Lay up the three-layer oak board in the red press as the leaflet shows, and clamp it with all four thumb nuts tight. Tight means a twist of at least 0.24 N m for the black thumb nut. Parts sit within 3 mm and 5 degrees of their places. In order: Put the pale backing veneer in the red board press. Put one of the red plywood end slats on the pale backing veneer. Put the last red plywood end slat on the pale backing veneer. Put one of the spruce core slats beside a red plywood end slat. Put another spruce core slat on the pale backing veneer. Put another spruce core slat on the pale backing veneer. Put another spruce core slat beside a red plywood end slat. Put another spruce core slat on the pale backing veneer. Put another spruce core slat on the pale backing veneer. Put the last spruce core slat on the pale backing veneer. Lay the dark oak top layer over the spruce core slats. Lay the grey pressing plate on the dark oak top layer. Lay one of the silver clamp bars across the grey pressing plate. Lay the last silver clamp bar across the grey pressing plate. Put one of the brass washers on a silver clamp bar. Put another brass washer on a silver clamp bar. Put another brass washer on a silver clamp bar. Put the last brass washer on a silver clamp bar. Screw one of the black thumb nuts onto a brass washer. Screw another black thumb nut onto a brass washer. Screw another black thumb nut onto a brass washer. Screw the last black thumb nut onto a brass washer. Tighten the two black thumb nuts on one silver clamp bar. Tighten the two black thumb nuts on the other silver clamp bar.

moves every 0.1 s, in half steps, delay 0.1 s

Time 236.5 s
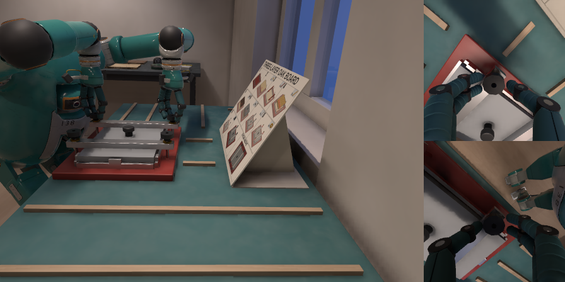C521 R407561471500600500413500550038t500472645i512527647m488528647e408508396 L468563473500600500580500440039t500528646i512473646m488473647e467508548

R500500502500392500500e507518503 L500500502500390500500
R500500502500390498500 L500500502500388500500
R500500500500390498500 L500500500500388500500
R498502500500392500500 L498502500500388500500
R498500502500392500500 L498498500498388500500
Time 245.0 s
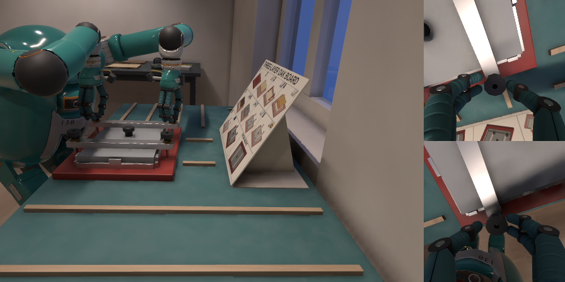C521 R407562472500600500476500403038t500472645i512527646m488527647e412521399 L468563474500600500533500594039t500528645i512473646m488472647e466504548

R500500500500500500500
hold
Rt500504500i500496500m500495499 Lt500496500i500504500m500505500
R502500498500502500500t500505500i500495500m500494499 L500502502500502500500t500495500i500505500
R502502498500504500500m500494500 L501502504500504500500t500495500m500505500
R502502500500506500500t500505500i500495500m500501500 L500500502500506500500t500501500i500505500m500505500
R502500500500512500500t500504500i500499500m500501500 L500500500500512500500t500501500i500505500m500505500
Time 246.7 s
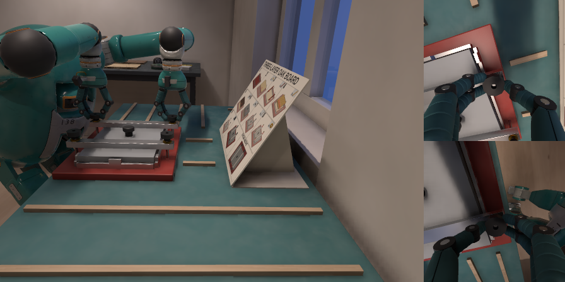C521 R407562471500600499407500536025t500480645i512520646m488522646e408510396 L469564474500600500587500452025t500522645i512480646m488480646e467508548

R500498500502606500500m500478492e491476496 L497498497500610500500t500477491i500517494m500518494
R500498500500606500500 L497498497500610500500t500475489i500519493m500520493
R500498500500606500500 L496498499500610500500t500474488i500520492m500521492e500500500
R500498500500608500500 L496498499498610500500
R500498500500608500500e490470500 L496498499498610500500t500475489m500520492
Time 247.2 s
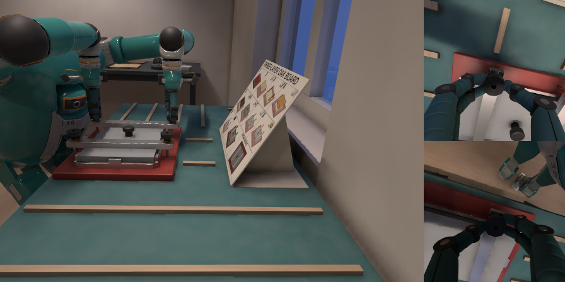C521 R407562470500600500482500598025t500480645i512520646m488522646e406504396 L468564473500600500502500400025t500522645i512480646m488480646e467511548

R500498500500606500500 L496498499500608500500i500519493
R500498500500606498500 L496498499500598500500
R500498500500606498500 L496498499500584500500
R502498502500596500500t500524489 L496498499500550500500
R502498500500580500500e495482503
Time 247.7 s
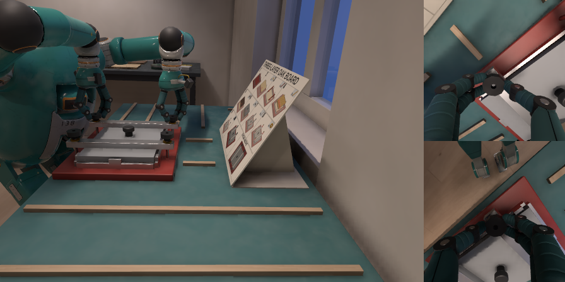C521 R407562471500600500571500570025t500479645i512520646m488522646e404498396 L468564473500600501430501429025t500521645i512479646m488480646e467513547

R502498500500548500500 L496498501498502500500t500476490
hold
hold
hold
R500498500500520498500 L498498498500520500500t500477490i500519493m500519493
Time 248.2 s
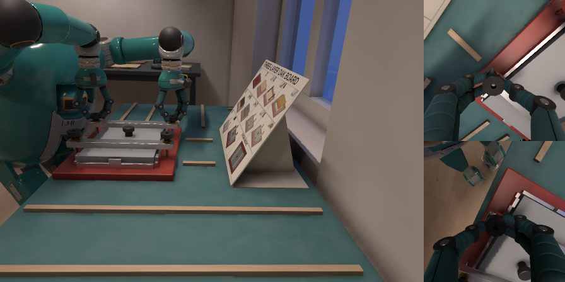C521 R406562471500600500586500552025t500479645i512520646m488522646e404496396 L468564473500600500428500431025t500521645i512479646m488480646e467513548

R498498502500542498500 L500498498500542500500
R498498502500556500500e495480505 L500498500500556500500i500518493
R498498502500562500500 L500498500500562500500
R498498502500564500500 L500498500500566500500
R498498500500564500500 L500498500500564500500
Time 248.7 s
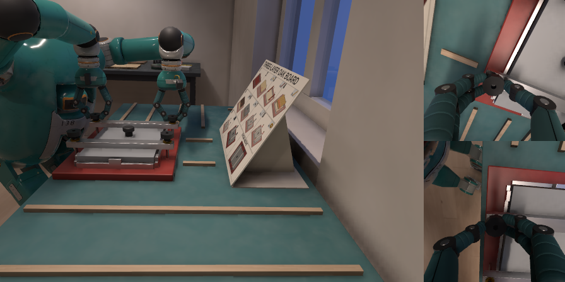C521 R406562471500600500600500505024t500480645i512520646m488522646e403493397 L468564473500600500403500474025t500521645i512480646m488480646e467514547

R498498500500558502500 L500498500500558500500
R498498500500550500500 L500498500500550500500
R498498500500530500500 L500498500500530500500
hold
hold
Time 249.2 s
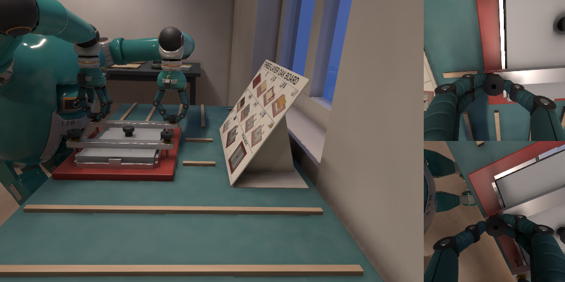C521 R406562471500600500595500470024t500480645i512520646m488522646e402491398 L468564474500600500400500509025t500521645i512480646m488480646e467514547

R498498500500520500500 L500498500500520500500
R498498502500542500500 L498498498500542500500
R498498502500556500500e495482503 L498498498500556500500
R500498502502564502500 L498498500500564500500
R500498502502566502500 L498498500500566500500
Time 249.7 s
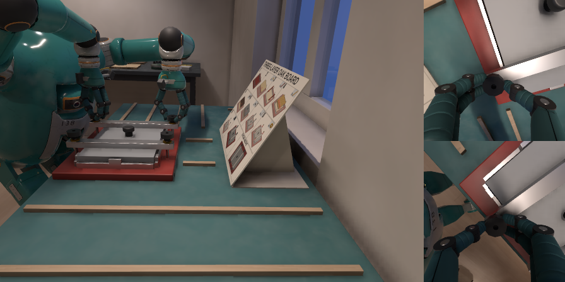C521 R407562472500600500577500436024t500480645i512520646m488522646e401488398 L468564474500600500411500546025t500521645i512480646m488480646e468515547

R498498502500564500500t500523490i500482494m500479493 L500498500500566500500e500496498
R498498502500560500500 L500498500500560500500
R498498500500550500500 L500498500500550500500
R498498500500530500500 L500498500500530500500
L500498500500512500500
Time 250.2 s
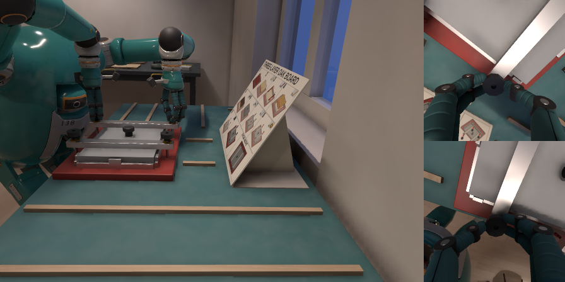C521 R407562472500600500539499408024t500480645i512521646m488523647e400486399 L468564474500600500442500581025t500521645i512480646m488480646e468515548

R498498500t500521491i500483494
Rm500480493
Rt500516494i500487496m500484495
R500498500t500506498i500495499m500495499
Rt500499500i500501500m500501500
R500500500500500502500t500498500i500502500m500502500
R500500498500494500500t500497500i500503500m500502500
R498500498500468500500t500496500i500504500m500503500e500502498
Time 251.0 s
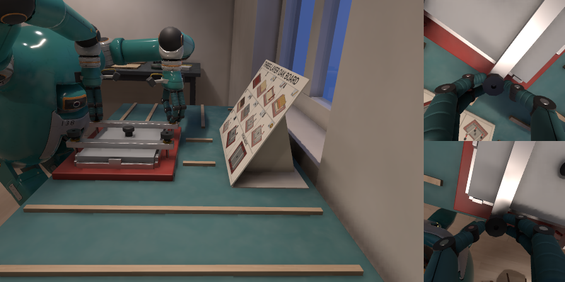C521 R407562472500600500540500408029t500477645i512523647m488525647e400486399 L468564474500600500442500581025t500521645i512480646m488480646e468515548

R498500500500438500500t500495500i500505500m500503500
R500500500500416500500m500501500
R500500498500404500500i500502500
R500500498500400500500e505518495
R500500500500400500500
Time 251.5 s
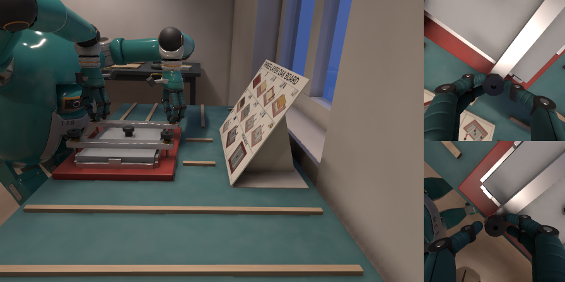C521 R407562471500600500590500456038t500472645i512528647m488528647e402490398 L468564474500600500442500581025t500521645i512480646m488480646e468515548

R500500500500400500500
R500502500500400500500
R500502498500400500500
R500500498500402500500e503514497
R500500500500410500500
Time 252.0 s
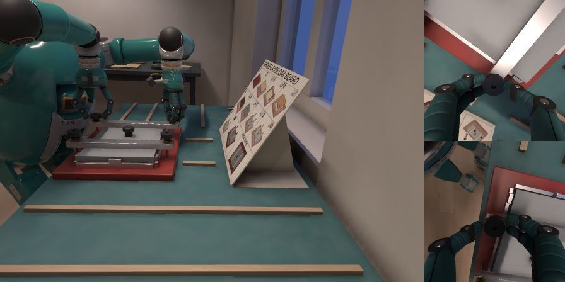C521 R407562471500600500588500548038t500472645i512528647m488527647e404496396 L468564474500600500442500581025t500521645i512480646m488480646e468515548

R500500500500426498500
R500500500500456500500
hold
R500500500500498500500
hold
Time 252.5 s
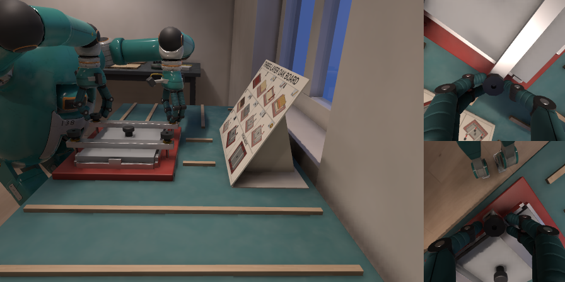C521 R407562471500600500558500581038t500472645i512528647m488527647e404498396 L468564474500600500442500581025t500521645i512480646m488480646e468515548

Rt500503501i500495500m500495500
R498500498500502500500t500504501m500494500
R497500497500504500500t500505500i500495500m500494500
R498500498500506500500t500506500i500495500m500494500
R500500500500510500500t500502499i500499499m500498499
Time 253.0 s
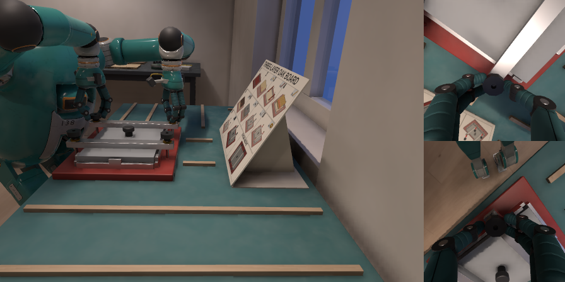C521 R406562471500600500560500580029t500476646i512523647m488523648e404498396 L468564474500600500442500581025t500521645i512480646m488480646e468515548

R500500500500526500500t500510497i500493498m500491497
R500500500500544500500t500518492i500487495m500484494
R498498500500552500500t500523490i500483494m500481493
R500498500500552500500t500524489i500483494m500478492
R502498498498534500500m500477491
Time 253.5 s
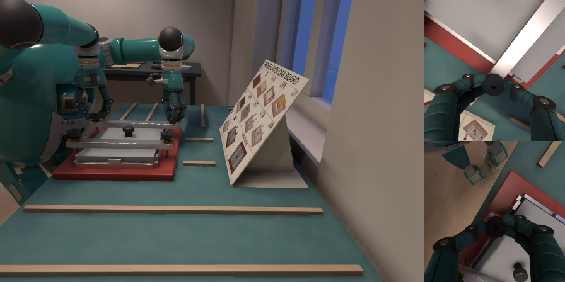C521 R406562471500600501585500552024t500480644i512518646m488523647e404496396 L468564474500600500442500581025t500521645i512480646m488480646e468515548

Rm500476491
Rt500522490i500486495
Rm500477491
R501498496500504500500 L500498498500508500500
R501498496500520500500 L498498500500530500500
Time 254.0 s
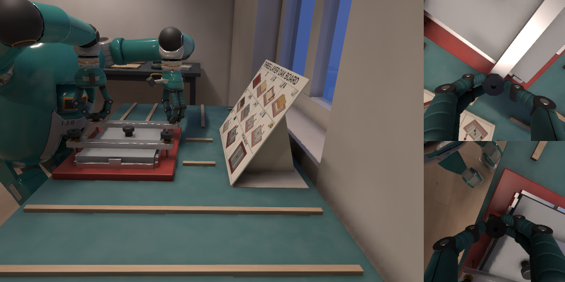C521 R406562471500600500588500548024t500480644i512518646m488523647e404496397 L468564474500600500443500582025t500521645i512480646m488480646e468515547

R501498496500536500500t500521491i500487495e492484500 L498498500500552500500
R501498496500548500500 L498498500500562500500
R501498496498554500500 L498498498500560500500
R501498496498552500500 L498498498500540502500
R499498496500546500500
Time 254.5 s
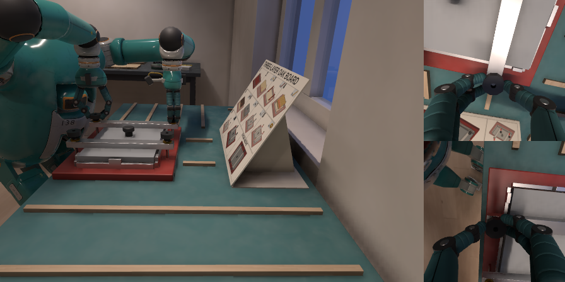C521 R406562472500600500600500510023t500480644i512517645m488523647e403493397 L469564474500600500484500599025t500521645i512479646m488480646e468516548

R499498494500530500500
Ri500489496m500475491
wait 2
Lt500488496i500510497m500510497
L496498499500502500500t500499500i500501500m500501500
Lt500501500i500499500m500499500
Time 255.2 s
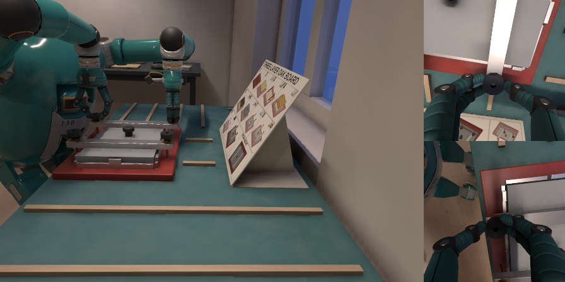C521 R406562472500600501600500499024t500480644i512517645m488524647e403493397 L469564474500600500485500599028t500522645i512477647m488479647e468516548

L495500497500496500500t500503500i500498500m500498500
L493500497500466500500t500503500i500497500m500497500
L496500499500434500500t500503500i500496500m500497500
L498500498500410500500i500498500
L500500498500398502500m500499499
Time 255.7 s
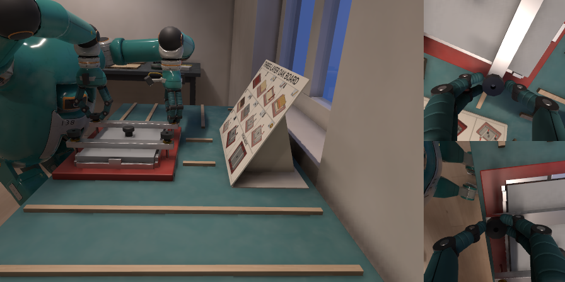C521 R406562472500600501600500499024t500480644i512517646m488524647e403493397 L468564474500600500444500583035t500526645i512474647m488475647e468516548

L500500498500394502500t500501500i500499500m500498500
L500500498500394500500t500501500m500498500e500492498
L500500498500392500500t500501500
L498500498500392500500t500501500
L500500498500392500500
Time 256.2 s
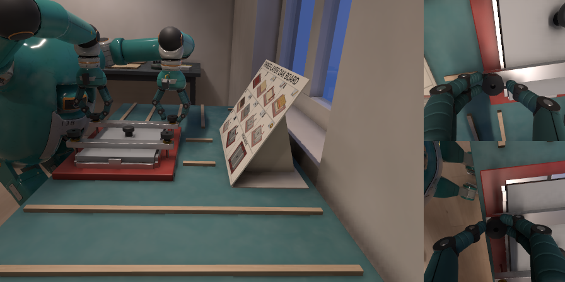C521 R406562472500600501600500499024t500480644i512517646m488524647e403493397 L468564474500600500401500485038t500528645i512473647m488473647e467514548

L500500498500394500500e498486500
L500500498500404502500
L502500498500420500500
L500502498500454500500
Rt500520492i500490496m500474490 L500498498500484500500
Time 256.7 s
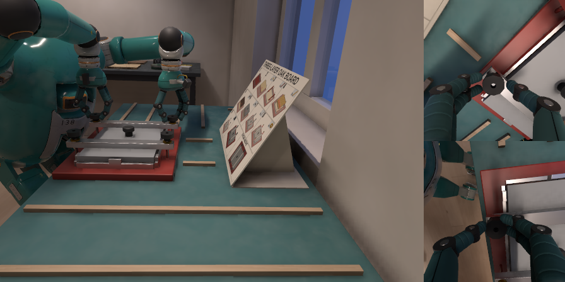C521 R406562472500600501600500499024t500480644i512517646m488524647e403493397 L468564473500600500432500427038t500528645i512473647m488473647e467512547

hold
hold
L500500498500504500500t500496500i500504500m500505500
L502500498500506500500t500495500i500505500
L502502498500506500500i500505500m500505500
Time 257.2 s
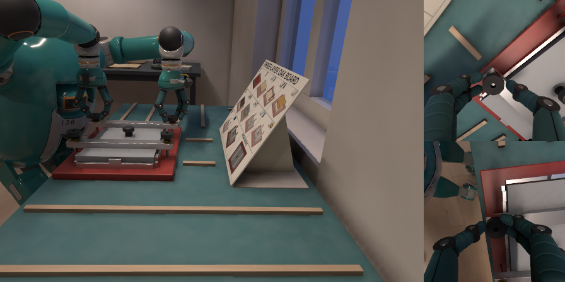C521 R406562472500600501600500499024t500480644i512517646m488524647e403493397 L468564473500600500431500427031t500525645i512476647m488477647e467512547

L500502498500508500500t500495500i500505500m500505500
L500500498500526500500t500501500i500505500m500501500
L500500500500544500500t500490497i500507498m500508498
L498500500500552500500t500479491i500515494m500516494
L498500500500550500500t500472488i500520492m500521492
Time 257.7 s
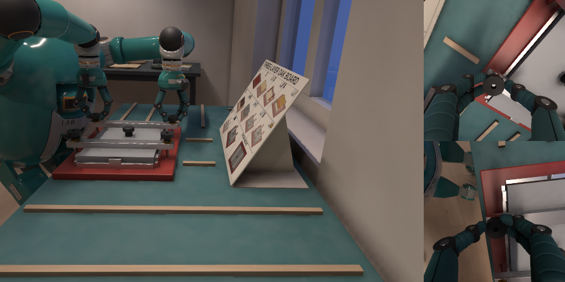C521 R406562472500600501600500499024t500480644i512517646m488524647e403493397 L468564474500600500413500450026t500522645i512478647m488480646e467513548

L500500498500532500500m500518493
Li500522491m500518493
Lt500475489m500517494
Li500522492
L501498496500506498500
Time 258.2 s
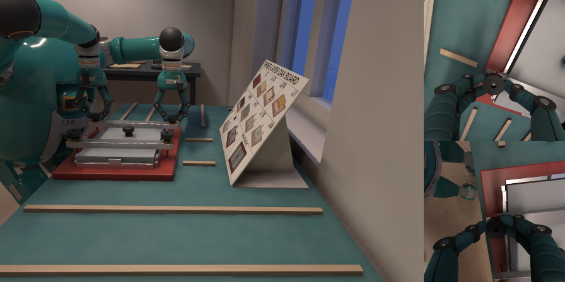C521 R406562472500600501600500499024t500480644i512517646m488524647e403493397 L468564474499600500408500462025t500521645i512478646m488481646e467513548

L499498496500524498500
L499498496500542500500t500476490i500521492m500516494
L501498494500550500500
Rt500519493i500491497 L501498494500548500500t500477490m500514495
L501498494498532500500m500513495
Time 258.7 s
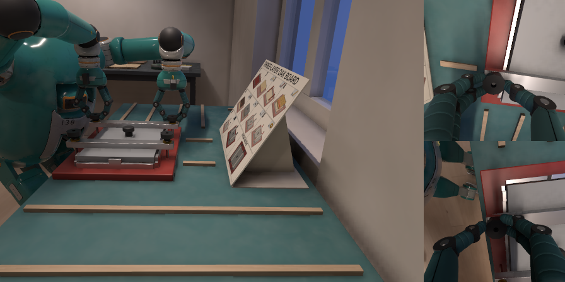C521 R406562472500600501600500499024t500480645i512517646m488524647e403493397 L468564474500600501400500494024t500522645i512478647m488483646e467514547

hold
Rm500475490
Rt500518493i500492497
Rt500513495i500494498m500481493 Lt500483494i500516495m500509497
Rt500505498i500498499m500493498 Lt500494498i500506499m500503499
R500496492t500499500i500501500m500501500 L500496492t500501500i500499500m500499500
Rt500498500i500502500m500502500 L498494492t500502500i500498500m500498500
R500492492498502498500t500497500i500503500m500502500 L498490490t500502500i500497500m500496500
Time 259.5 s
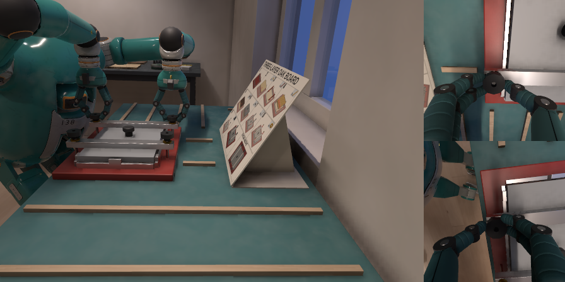C521 R406562472500600501600500498028t500478645i512520646m488526647e403492397 L468564474500600500400500499029t500524645i512476647m488481646e467514548

R500476490498492498500t500496500i500503500m500503500 L499474488500494500500t500503500i500496500m500496500
R499460486500476500500t500494500i500507500 L499460486500478500500t500505500m500493500
R502466471500444500500i500507499m500501499 L498468480500444500500t500503500m500494500
R503482458500414500500i500505500 L500484471500414500500m500496500
R504492452500400500500i500502500 L503492465500400500500
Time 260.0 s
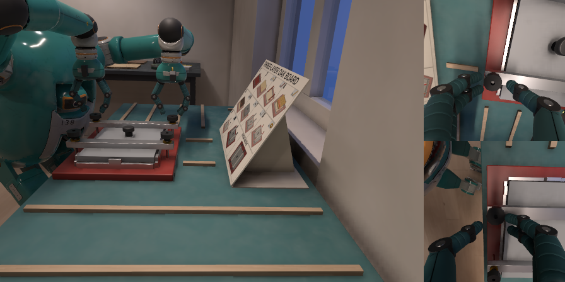C521 R406555467500600500596500528039t500471645i512527646m488529647e396493391 L468557470500600500405500469039t500529645i512472647m488473647e466510543

R504492450498398500500e463524461 L502492463500398500500
R504494450498396500500e459522462 L501492465500398500500e487484466
R504496452500396500500 L501494465500396500500e487482468
R504498452500396500500 L502494463500396500500
R504500450498396498500 L503498465500398500500
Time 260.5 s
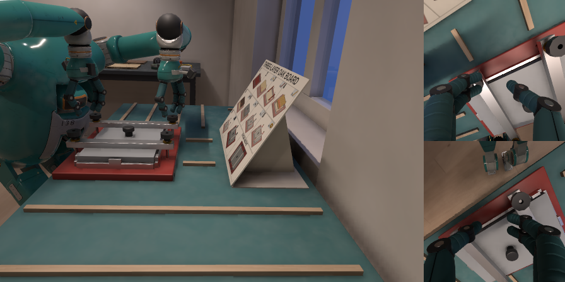C521 R408553452500600501521500598040t500471645i512528646m488528646e385500380 L469555459499600500482500402040t500529645i512472647m488472646e463506533

R504500450498396498500 L503500465500398500500
R504500452498396500500 L501500465500398500500
R506500452500396500500 L501500465500398500500
R506500452500396500500e455512481 L503500465500396500500
R504500450498398500500e454504483 L502500463500396500500
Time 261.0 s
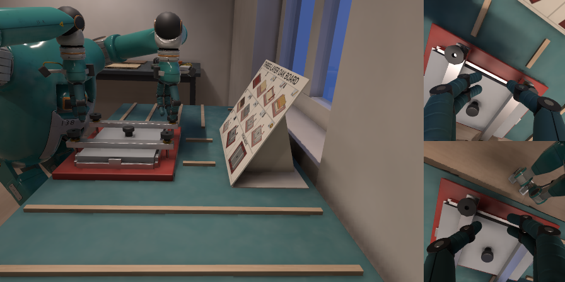C521 R409553440500600501437499578040t500471645i512528646m488529646e373506373 L469555450499600500564500424040t500529645i512472647m488472646e458505523

R503500454498402500500 L501500465500398500500
R502500463500420498500 L501500465500398500500
R502500473500442500500 L503500465500398500500
R501500485500468500500 L501500465500398500500
L501500465500396500500
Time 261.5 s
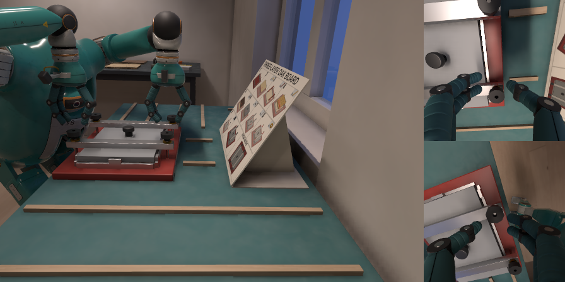C521 R410553430500600500401500516040t500471645i512528646m488529646e365507371 L470555440500600500599500511040t500529645i512472647m488472646e451504511

L503500465500398500500
L503500467502404500500
L500500473500422500500
L500500480500442498500
L502500489500468498500
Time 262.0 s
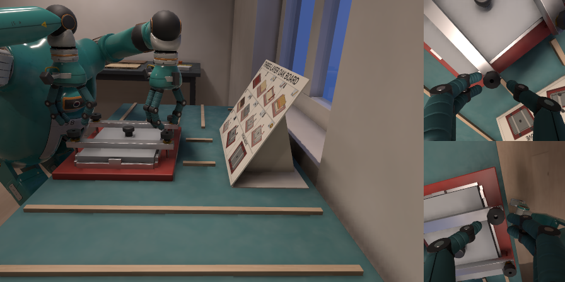C521 R410553429500600500401500514040t500471645i512528646m488529646e364507371 L470555432500600500553500585040t500529645i512472647m488472646e441505500

hold
hold
hold
R497508497500470500500t500502500i500499500m500499500 L500508502500468500500i500501499
R497516495498438500500t500505499i500496499m500496499 L500516502500436502500
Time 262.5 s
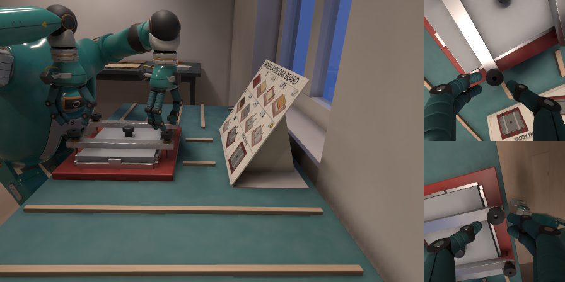C521 R410553429500600500401500511040t500471645i512528646m488528646e364508371 L470555431500600500546500589040t500529645i512472647m488472646e441506499

R497520497498418500500t500502500i500499500m500498500 L498522500500424502500
R498522500500410500500t500499500m500500501 L498522500500430500500
R498524500500416500500i500501501m500501501e495508497 L500524500500456500500
R498524500500428500500e495508497 L500526500
R500516500500458500500 L500516500500498500500
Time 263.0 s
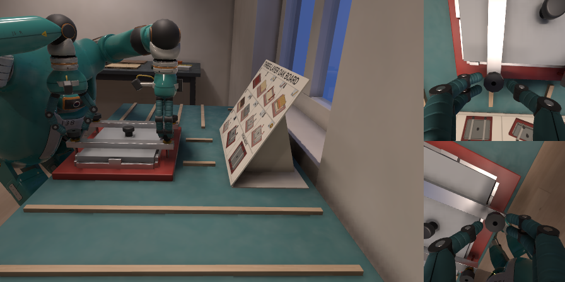C521 R409560429500600500420500440038t500472645i512527646m488527647e364511370 L470562431500600500493500600039t500529645i512473646m488472646e443509501

R500506500500486500500
R500500500 L500500500
hold
Rt500503501i500496500m500495500 Lt500496500i500503500m500504500
R502500502500502500500t500509501i500495500m500494500 L500500500500502500500i500504500m500510500
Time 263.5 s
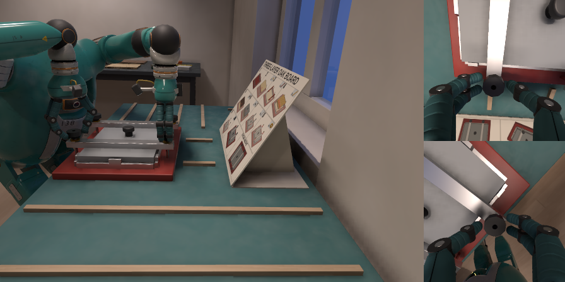C521 R409561429500600500428500431035t500473645i512526647m488525647e364512370 L470563431500600500493500600036t500527645i512474646m488474647e443509501

R502500502500504500500t500504501i500495500m500494500 L500500500500504500500t500496500m500505500
R500500502500506500500t500506500i500495500m500499500 L500500500500506500500t500496500i500504500m500505500
R500500500500512500500t500501500i500498500 L500500500500512500500t500496500i500504500m500499499
R502500500500538500500t500511496i500493498m500491497 L500500500500538500500t500501500i500504501m500499500
R502500500500570500500t500518493i500487496m500485495 L502500500500570500500t500496499i500502500m500505499
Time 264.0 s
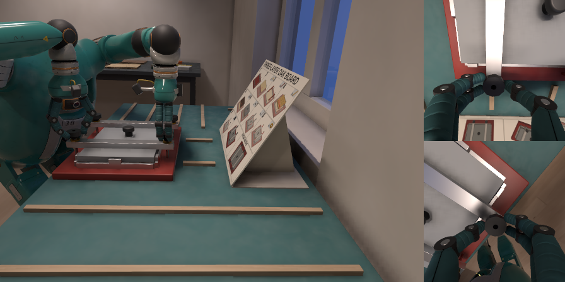C521 R409561429500600500418500442028t500478646i512523647m488524647e364512370 L470563431500600500509500600030t500524646i512478647m488477647e443509501

R500500500500594500500 L502500500500594500500t500485495i500510497m500514497
R500498498500606500500t500516494 L502500500500606500500t500477491i500514494m500519494
R500498498502610500500i500488496e492488502 L502500500500612500500t500480492i500512495m500516495
R500500498500612498500t500515494m500487496 L502500500498614498500t500479491i500513495m500517494
R500500500500612498500 L502500498498612498500t500477490i500514495m500519493
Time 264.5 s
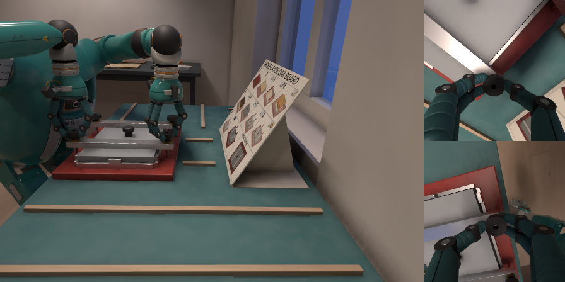C521 R409561428500600499411500546025t500479645i512522646m488522646e363510370 L471563431500600500593500538025t500522645i512481646m488479647e443510501

R500498500500612500500t500516494e496488501 L501500496500612500500t500475489i500516494m500520492
R498498500502612500500m500487496 L499498496500614500500t500476489
R498500500502612500500t500518493i500486496m500485496 L499498496500614498500
R498500500500612500500t500520492i500485495m500484495 L497500497498612498500
R498498500500612500500t500521491i500484494m500483494 L497498495498612500500
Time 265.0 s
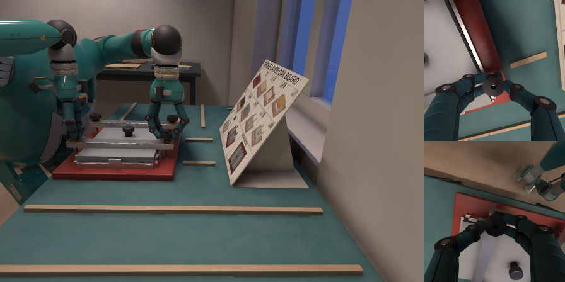C521 R409561428500600500497500600025t500479645i512521646m488522647e362508370 L471563431500600500578500437025t500522645i512481646m488479646e443510500

R500498500500612500500e496488501 L497498495500614500500
R500498500500612500500t500519492i500487495m500486495 L495498495500614498500m500521492
R500498502500612498500t500520492i500485495m500484495 L495498497498614498500
R500498502500612498500 L493498497498614500500t500476489
R500498502502614500500t500521491 L493498497500614500500
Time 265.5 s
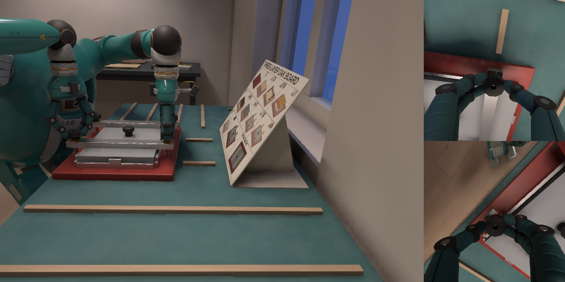C521 R408561428500600500580500560025t500479645i512521646m488522646e361506370 L471563431500600500492500400025t500522645i512481646m488479646e443511500

R500498502502614500500e497488503 L493498497500614500500
R500498502500612500500 L494498499498614500500
R500498502500612500500 L494498501498614500500
R500498502500612500500 L494498501500612500500
R500498502500612498500 L494498501500612500500
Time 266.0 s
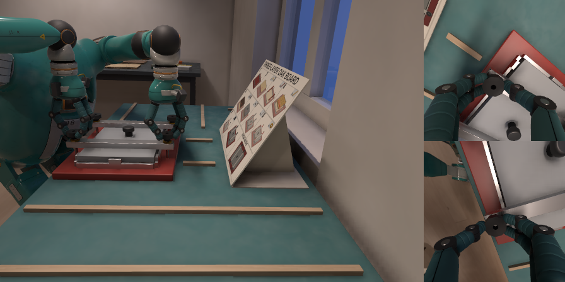C521 R408561429500600500591500459025t500479645i512521646m488522647e361505371 L470563431501600500409501459025t500521645i512481646m488479646e443511500

R502498502500612498500 L497498503500614502500
R502498502500612500500t500518493i500487496m500486496e500490502 L497498503500614502500
R502498500500612500500t500516494i500489496m500487496 L497498503500612500500
R502498500500610500500t500518493i500487496m500486496 L498498502498610500500
R502498500500600500500t500520492i500485495m500484495 L498498502500602500500
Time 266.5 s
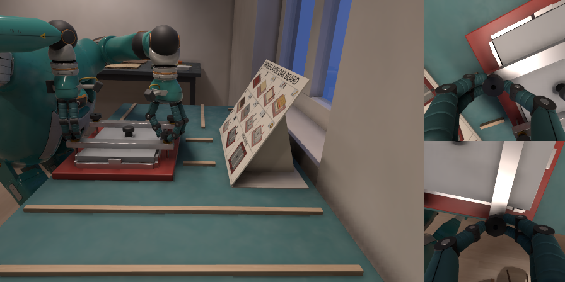C521 R409561429500600500499500400025t500479645i512521646m488522647e362503371 L470563431500600500426500568025t500521645i512481646m488479646e444511501

R502498500500584500500 L498498502500586500500
R500498500500550500500t500518493i500487496m500486496 L500498502500550502500t500481493i500512496m500518494
R500498500500518500500t500519492i500486495m500485495 L500498502500516502500t500482493m500517494
Rt500517493i500488496m500486495 Lt500484494i500511496m500516495
Rt500514495i500490497m500489497
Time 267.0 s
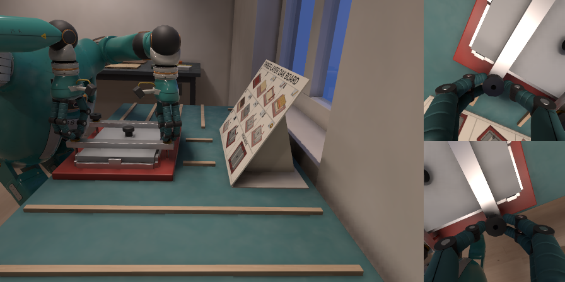C521 R409561429500600500468500405025t500479645i512521646m488522647e362503371 L470563431500600500451500587025t500522645i512481646m488478646e444512501

Rt500511496i500492497m500491497 Lt500487495i500508497m500512496
R500498500500498498500t500504499i500497499m500497499 L498498500t500496499i500503499m500504499
Rt500499500i500501500m500501500 Lt500501500i500499500m500499500
R500498500500498500500t500498500i500502500m500502500 L500498498500498500500t500502500i500498500m500498500
R500498500500492500500t500497500i500503500m500503500 L500498498500492500500t500503500i500497500m500497500
R500500500500462500500t500496500i500504500m500504500 L500500500500462500500t500503500i500496500m500497500
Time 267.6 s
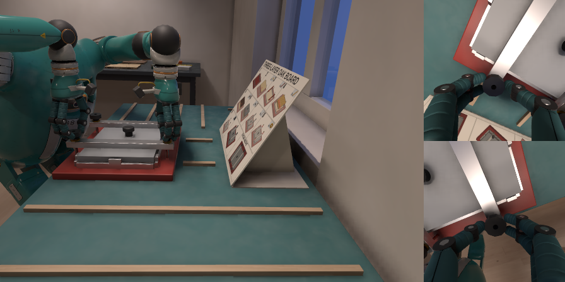C521 R409561429500600500472500404031t500476646i512524647m488525647e361503371 L470563431500600500448500586031t500525645i512478646m488476647e443511501

R500500500500430500500t500495500i500504500m500504500 L500500500500430500500t500503500i500497500m500497500
R498500500500408500500i500502500m500502500e500500502 L500500500500408500500i500497500
R498500500500394502500 L498500498500394500500i500497500
R498500500500390500500 L500500498500388500500t500501500
R500502500500388500500 L500500498500388502500
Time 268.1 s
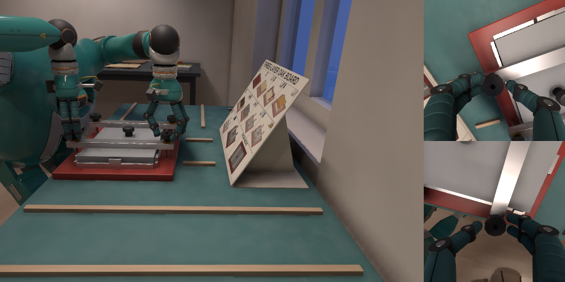C521 R409561429500600500555500416039t500471646i512527647m488528647e361504371 L470563431500600500401500515038t500528645i512473646m488473647e443511501

R500500498498388500500 L500500498500388502500
R500500498498388500500e500498500 L500500500500388500500
R498500500500388500500 L500500500500388500500
R500500500500388500500 L502500500500388500500
R500500498500388500500 L502500498500388500500
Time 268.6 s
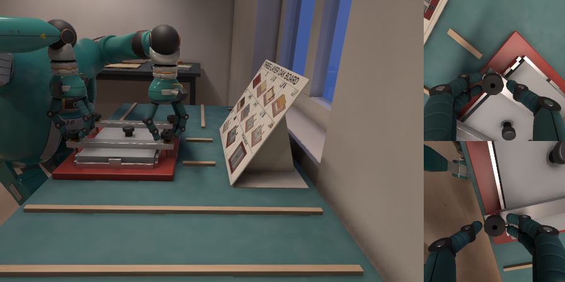C521 R409561429500600500600500508039t500471646i512527647m488528647e362505371 L470563431500600500439500421038t500528645i512473646m488473647e443511500

R500500498500388500500 L502500498500388500500
R502500500500388500500 L500500500500388502500
R502500500498388500500 L500500500500388502500
R502500500498388500500e502500500 L502500500502388500500
R500500500500388500500 L502500500502388500500
